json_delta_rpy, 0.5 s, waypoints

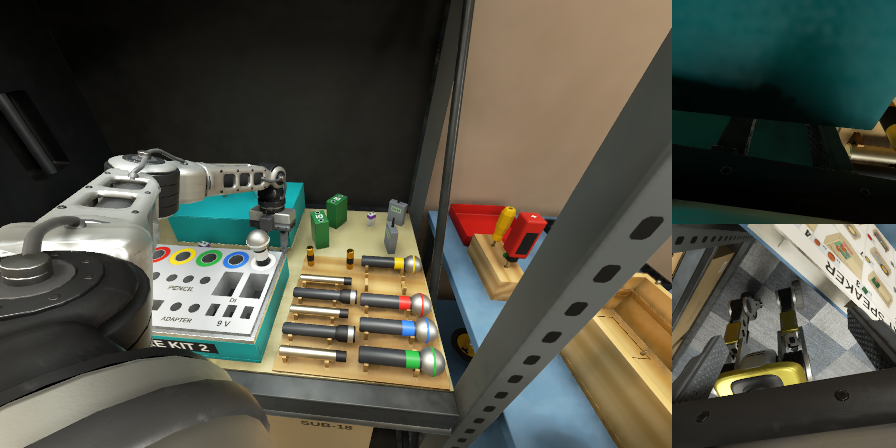R 281 -152 1167, 0 0 -100, 0 -100 0, 110. L 382 555 870, -18 -11 -98, 52 -86 0, 43. Base. Head 43 35. Camera 104 60 1344, 59 56 -58, 68 -73 0

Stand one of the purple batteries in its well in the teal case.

{"right": {"position": {"x": 0.0, "y": -0.1, "z": 0.0}}, "left": {"position": {"x": -0.8, "y": -0.7, "z": -5.4}, "rotation": {"roll": 0.1, "pitch": -0.1, "yaw": 0.0}, "grip": 0.03}, "base": {"forward": -0.3, "left": 0.0, "turn_left": 0.0}}
